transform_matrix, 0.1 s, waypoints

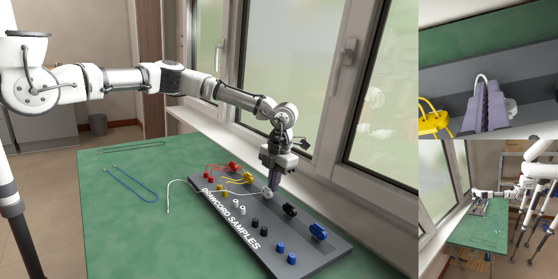R 813 -185 55, 0 1 -100, -2 -100 -1, 3. Base. Camera 323 -628 452, 47 80 -37, 87 -49 3
matrix: 1.000 -0.018 0.000 0.813 -0.018 -1.000 0.008 -0.185 0.000 -0.008 -1.000 0.055; gripper: 0.003
base: 0.000 0.000 0.000

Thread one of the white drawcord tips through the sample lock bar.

matrix: 1.000 -0.008 -0.001 0.798 -0.008 -1.000 0.007 -0.184 -0.002 -0.007 -1.000 0.056; gripper: 0.000
